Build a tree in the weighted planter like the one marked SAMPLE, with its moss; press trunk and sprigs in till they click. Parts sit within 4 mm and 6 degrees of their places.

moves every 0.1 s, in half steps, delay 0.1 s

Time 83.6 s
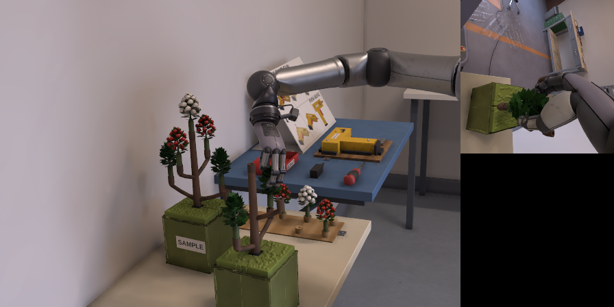C518 R517604529479598494528500404040t513512605i520566605m505564605r492536547e585558580

hold
R502498497
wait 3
R501508498t503536488i498481495m500485494
R501518498t504543483i498477494m500481493
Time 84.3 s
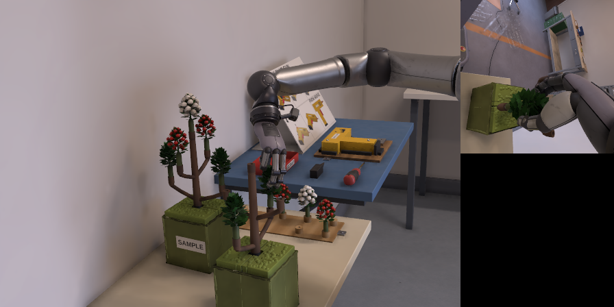C518 R517604529479598494528500404040t513512605i520566605m505564605r492536547e585558580

R501526498t504544482i497475493m500479492
R502530497
R502538497t507544482
R501544498
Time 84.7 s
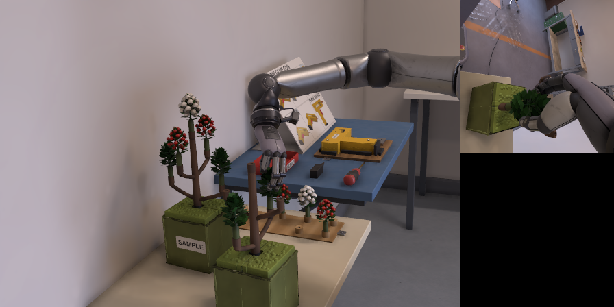C518 R517606529478597493528500404039t509512604i519565605m504563605r492536547e585559580

R501544498
hold
hold
hold
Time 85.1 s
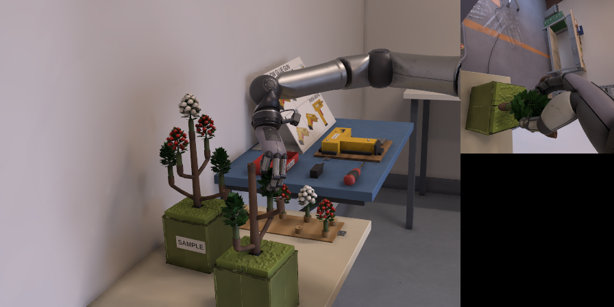C518 R517606528477597493527500404039t509511604i519563605m504562604r492536546e585559580

R502526501
R502510501e499510502
R502498501
R502490501
R502488501
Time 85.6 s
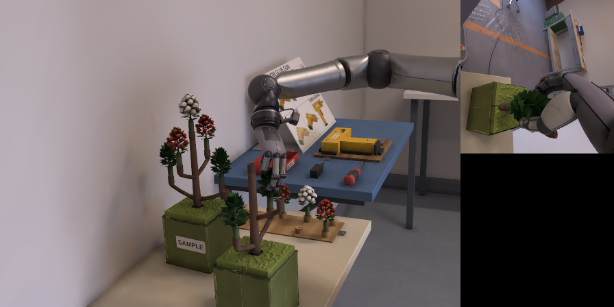C518 R517606529479597494528500404039t510511604i519564605m504562604r492536547e585559580

hold
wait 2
R504494498t503524495i499487498m500488497
R501498498t500499500i500499500m500499500
Rt500499500i500501500m500501500
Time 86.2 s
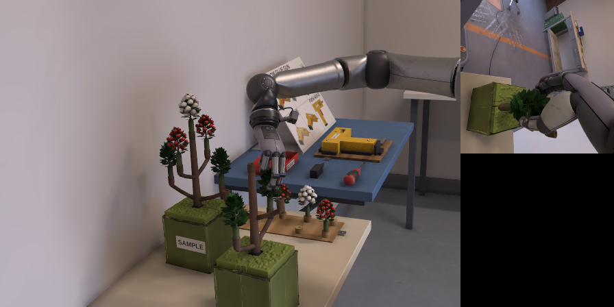C518 R516605529479598494528500404039t510512605i519565605m505563605r492536547e585559580

Rt500498500i500503500m500503500
Rt500497500i500504500m500503500
Ri500504500m500503500
Rm500503500
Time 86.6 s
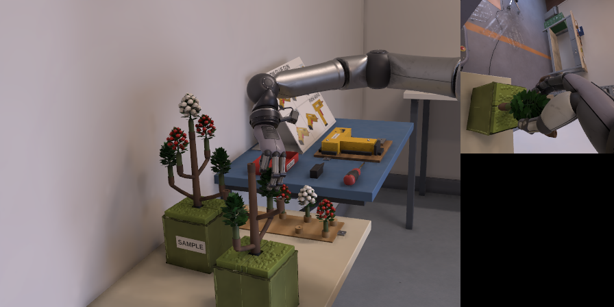C518 R516605529479598494528500404046t510509605i520568605m504567605r492536547e584559580

R502494497t501492499i500506500m500508500r500500502
R502472497t502495500i500503500m501506500r500499504
R502446497i500503500r500499505
R502428497t502500500r500499505
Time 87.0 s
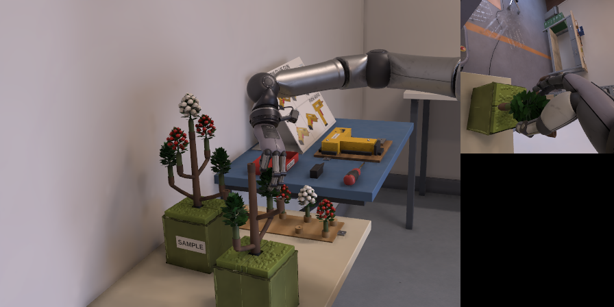C518 R517604529479598494528500404058t511503604i520573606m504573605r492536549e585558580

R504426501500502500500t501502500m500501500r500499504
R514442514500506500500r500499503
R529464531500508500500r500499502
R549490557500512500500e565502550
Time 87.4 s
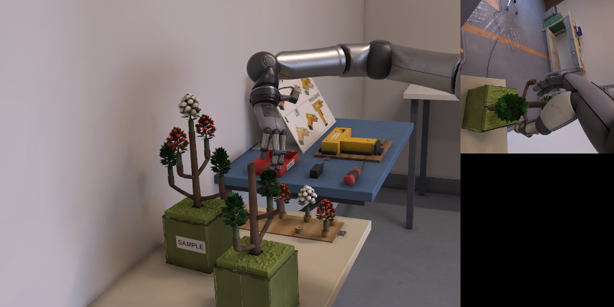C518 R517593529479598494527500404058t512503604i520574606m505574605r492534554e586553581

R567512579500516500500e587512561
R578528595500520500500e604520565
R581540600500520500500e608522558
R576550601500520500500e608526548
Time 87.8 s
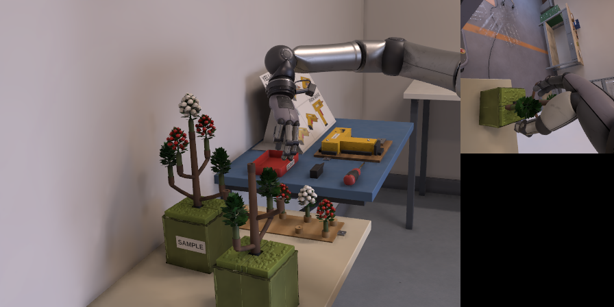C518 R527593542478597496518500402058t512504604i520574606m505575605r492534555e598554590

R569556603501520498500
R559564603501520498500
R550572604500518500500
R544580602500518500500
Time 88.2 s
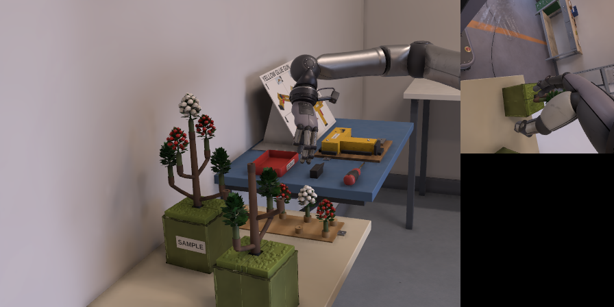C518 R539602560478597498506500400058t512504604i520574606m505575605r492534555e616558597

R543584600500518500500
R545588597501518498500
R548588594503516500500
R550592588503516500500
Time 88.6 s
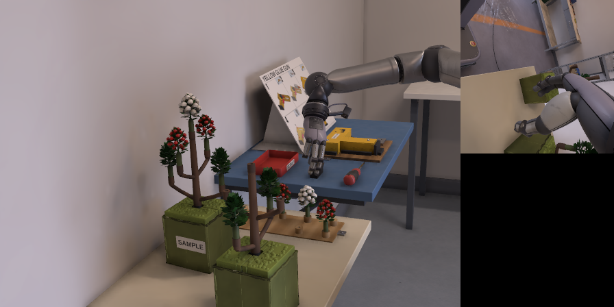C518 R546616578478597500496499400058t512504604i520574606m505575605r492534555e626562599

R549596580502516501500
R541598564500514500500
R531596545500512500500
R516588525
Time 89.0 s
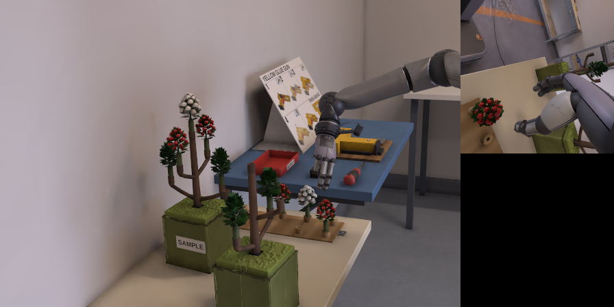C518 R554633592478597503486499401058t512504604i520574606m505575605r492534555e632565599

R507580511e482528496
R502568501e481528495
R501558498
R500536497
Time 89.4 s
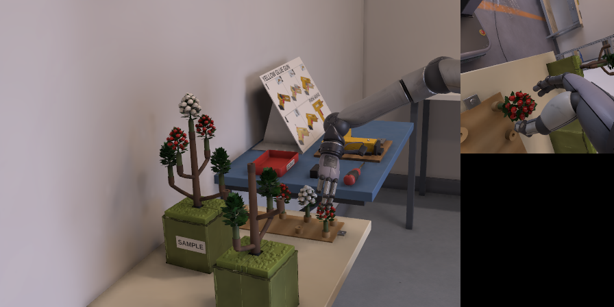C518 R556647596478597503483500401058t512504604i520574606m505575605r492534555e629569599

R500518497
hold
hold
Rt500505500i500497500m500496500
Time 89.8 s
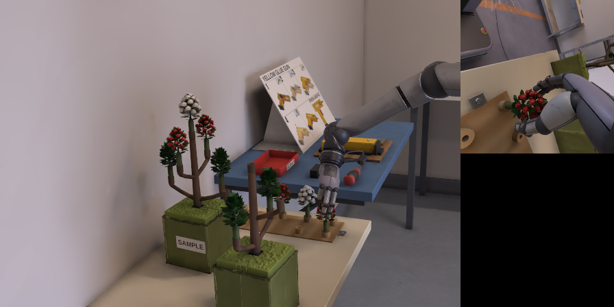C518 R556652596478597503483500401058t512504604i520574606m505575605r492534555e627571598

Ri500496500m500495500
Rt500505500i500496500m500495500
Rt500505500i500496500m500495500
Rt500505500i500495500m500495500
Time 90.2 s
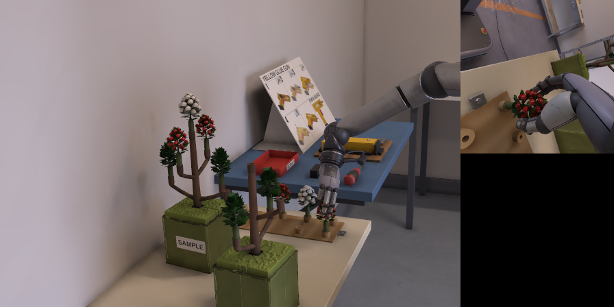C518 R556652596478597503483500401048t512509604i520570606m505569605r492534555e627571598

Rm500495500
Rt500499500i500495500m501500500
Rt501508499i500497499m500497499
Rt501517498i500494499m500493498r500500498
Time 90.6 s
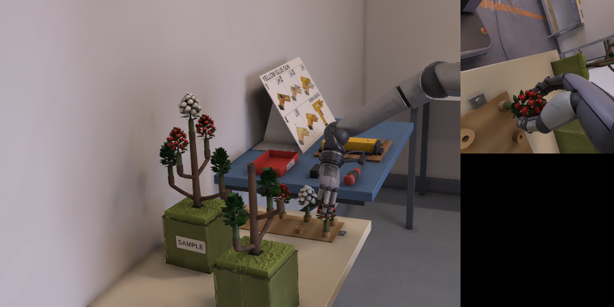C518 R556652595478597503483500401045t512509605i520567606m505567606r492534555e627571598

Rt502525495i499491498m500489497
Ri499490499r500500497
Rt501523495i499487498m500487497
Rt501521495r500500498
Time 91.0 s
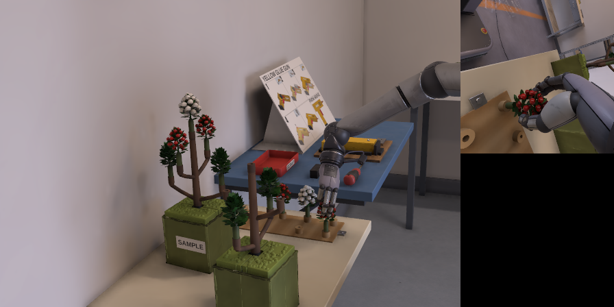C518 R556652596478597504483500401037t513515604i520566605m506565605r492534552e627571598

Rr500500498
Rr500500498
hold
R500494497r500500498
R500476497
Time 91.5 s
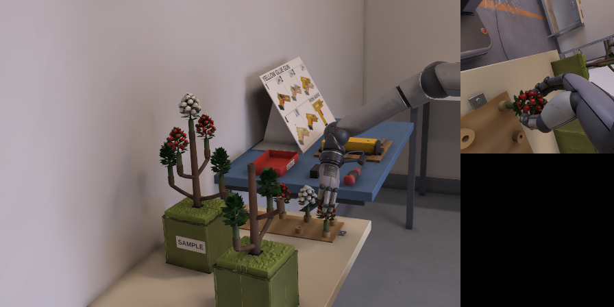C518 R556652595478597503483500401034t512516604i520563605m506563605r492534550e627571598

R498454496
R490432487t503519496r500501499
R479420475500502500500
R461412456
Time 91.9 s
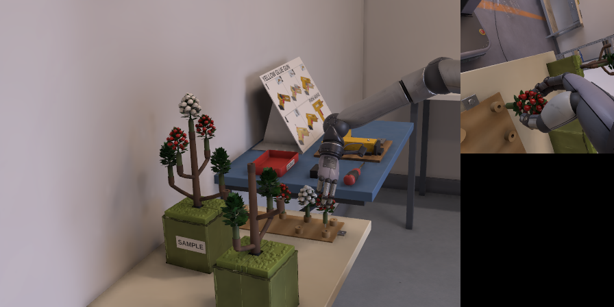C518 R555645595478597504483500401034t512517604i520563605m506563605r492534548e629569599

R443412440500504500500
R430414427r500501499
R423420421
R418424420500502500500
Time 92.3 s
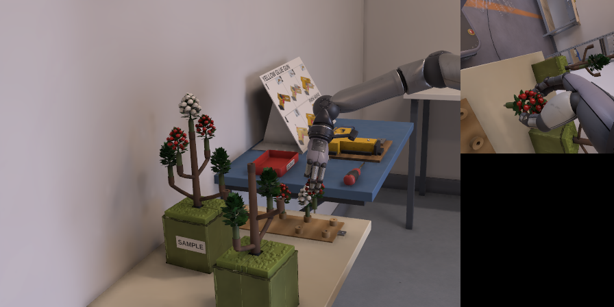C518 R546630585478597504481500402033t513517604i520563605m506563605r492535548e628565599

R417428418e436488490
R414430419500504500500e429486487
R411432419e421486481
R410434421e417482475
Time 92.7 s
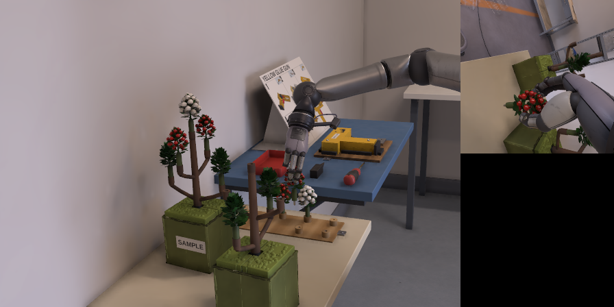C518 R530617570478598505480500402033t513517604i520563605m506563605r492536547e613561597

R411434419499502502500
R412434417
R416434416500502500500
R420432411500502500500
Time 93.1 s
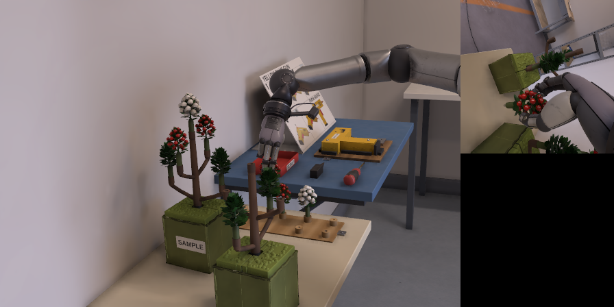C518 R514606556478598504479500402033t513517604i520563605m506563605r492536547e598557590

R427430409
R435426405500502503500e431470445
R442424403500504503500e438468443
R450424399e439468439
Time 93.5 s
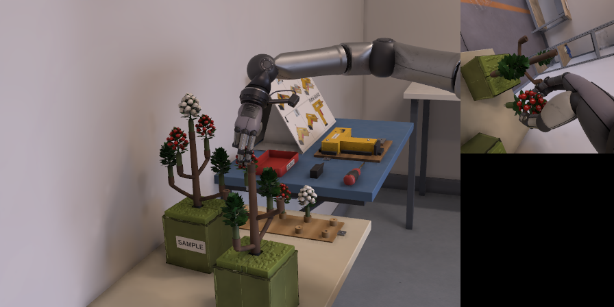C518 R503594540478598505477500403033t513517604i520563605m506563605r492536547e586552581

R456426398
R465440406
R472456419t501519495r499501500
R482484442500502500500
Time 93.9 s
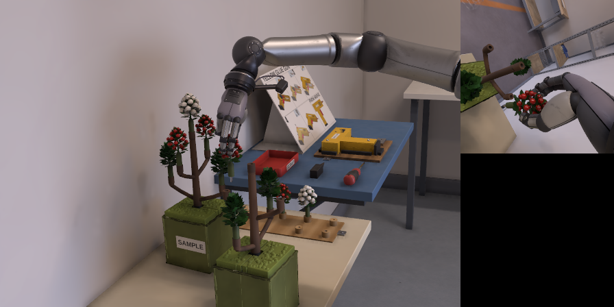C518 R496584526478597505477500403033t513517604i520563605m506563605r492536547e579547572

R490506464
R497514482
hold
hold
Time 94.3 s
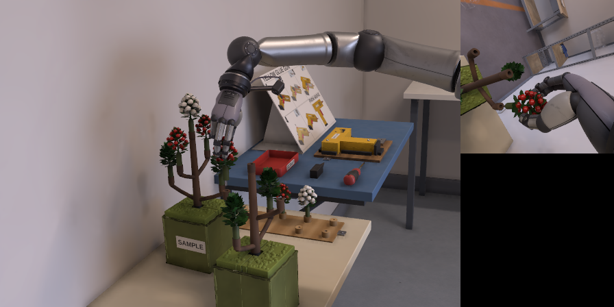C518 R494584520478598505476500403035t513515604i520563605m506563605r491536547e575546567

hold
hold
R501502498
R501506498
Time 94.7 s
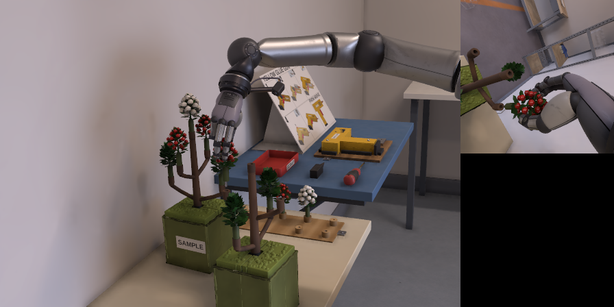C518 R494584520478597505476500403038t512514604i520564605m506564605r491536547e575546567

R501510498
R501512498
R501516498
R502518497
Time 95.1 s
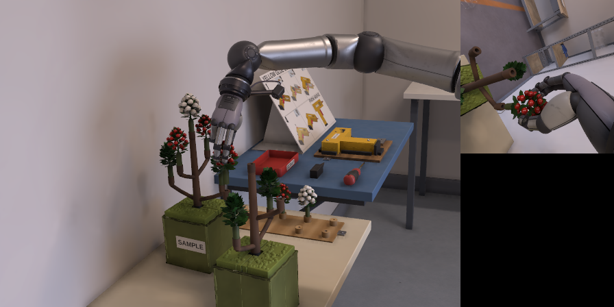C518 R494586520478597505476500403039t512513604i520565605m506564605r491536547e575547568

hold
R502506497
hold
hold
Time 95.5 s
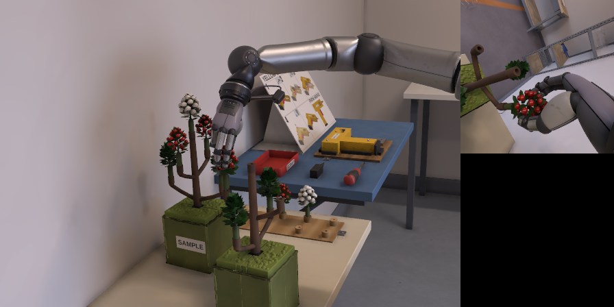C518 R494588520478597505476500403041t512512604i520565605m506565605r491536547e575548568

hold
R501508498t504536488i498483496m499484495
R501518498t506543483i497479495m499480493
R501528498t506545482i497477495m499478493
R502532497i498477494
